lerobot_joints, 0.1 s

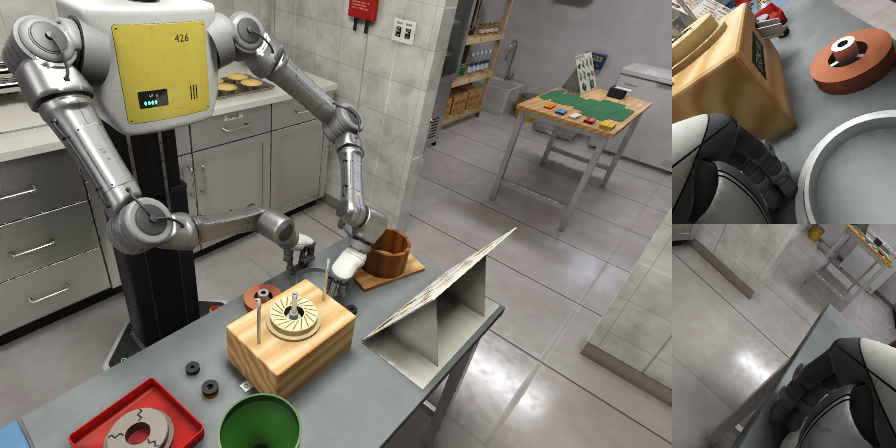R joints 42 4 -92 82 41 -38 -3, 373 224 17, 3 1 -100, -12 99 0, 35, tips 14 25 134, 25 76 136, 7 77 135, -11 44 71. L joints 30 46 -59 88 85 -43 -53, 534 225 16, -3 -2 -100, -19 98 -1, 34, tips 15 -26 134, 25 -76 135, 7 -76 135, -11 -44 72. Torso joints 888. Base. Camera 1096 -489 865, -53 64 -56, 72 68 10
{"right_j1.pos": 42.5, "right_j2.pos": 4.0, "right_j3.pos": -91.6, "right_j4.pos": 81.7, "right_j5.pos": 40.9, "right_j6.pos": -38.0, "right_j7.pos": -2.7, "right_grip.pos": 33, "right_thumb_x.pos": 14.4, "right_thumb_y.pos": 25.4, "right_thumb_z.pos": 134.4, "right_index_x.pos": 25.3, "right_index_y.pos": 76.0, "right_index_z.pos": 135.5, "right_middle_x.pos": 7.3, "right_middle_y.pos": 76.5, "right_middle_z.pos": 135.2, "right_ring_x.pos": -11.1, "right_ring_y.pos": 43.8, "right_ring_z.pos": 71.4, "left_j1.pos": 29.7, "left_j2.pos": 46.4, "left_j3.pos": -58.9, "left_j4.pos": 87.7, "left_j5.pos": 85.3, "left_j6.pos": -42.8, "left_j7.pos": -53.0, "left_grip.pos": 33, "left_thumb_x.pos": 14.5, "left_thumb_y.pos": -25.8, "left_thumb_z.pos": 133.7, "left_index_x.pos": 25.0, "left_index_y.pos": -76.3, "left_index_z.pos": 135.3, "left_middle_x.pos": 6.6, "left_middle_y.pos": -75.9, "left_middle_z.pos": 135.5, "left_ring_x.pos": -10.8, "left_ring_y.pos": -43.5, "left_ring_z.pos": 71.8, "t1.pos": 887.9, "forward.pos": 0.0, "left.pos": 0.0, "turn_left.pos": 0.0}

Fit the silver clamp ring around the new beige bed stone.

{"right_j1.pos": 43.0, "right_j2.pos": 3.9, "right_j3.pos": -91.5, "right_j4.pos": 80.9, "right_j5.pos": 41.8, "right_j6.pos": -37.6, "right_j7.pos": -3.3, "right_grip.pos": 33, "right_thumb_x.pos": 14.8, "right_thumb_y.pos": 25.1, "right_thumb_z.pos": 134.4, "right_index_x.pos": 25.3, "right_index_y.pos": 75.9, "right_index_z.pos": 135.4, "right_middle_x.pos": 7.0, "right_middle_y.pos": 75.9, "right_middle_z.pos": 135.1, "right_ring_x.pos": -10.7, "right_ring_y.pos": 43.1, "right_ring_z.pos": 71.6, "left_j1.pos": 29.1, "left_j2.pos": 46.8, "left_j3.pos": -59.1, "left_j4.pos": 88.7, "left_j5.pos": 84.7, "left_j6.pos": -42.6, "left_j7.pos": -52.4, "left_grip.pos": 33, "left_thumb_x.pos": 14.4, "left_thumb_y.pos": -25.4, "left_thumb_z.pos": 133.7, "left_index_x.pos": 25.4, "left_index_y.pos": -75.8, "left_index_z.pos": 135.2, "left_middle_x.pos": 6.6, "left_middle_y.pos": -76.7, "left_middle_z.pos": 134.8, "left_ring_x.pos": -10.8, "left_ring_y.pos": -43.0, "left_ring_z.pos": 71.4, "t1.pos": 887.9, "forward.pos": -0.1, "left.pos": 0.0, "turn_left.pos": 0.0}
